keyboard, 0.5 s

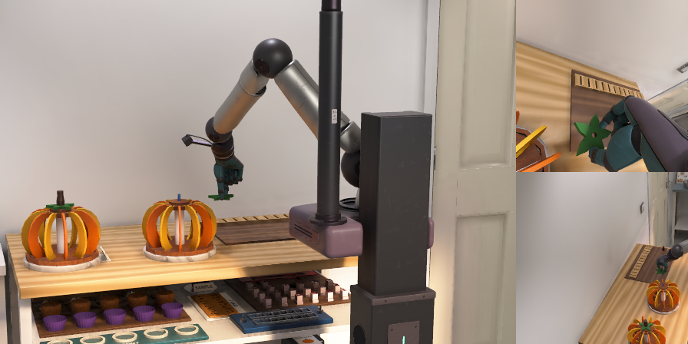R -100 479 2470, 0 100 1, 21 -1 98, 19, tips 15 23 125, 15 70 125, 6 44 67, -10 42 60, -22 40 54. Base. Camera 637, 0 17 99, 100 0 0

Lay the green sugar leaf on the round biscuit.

> a75 r34 s56 q9 x15
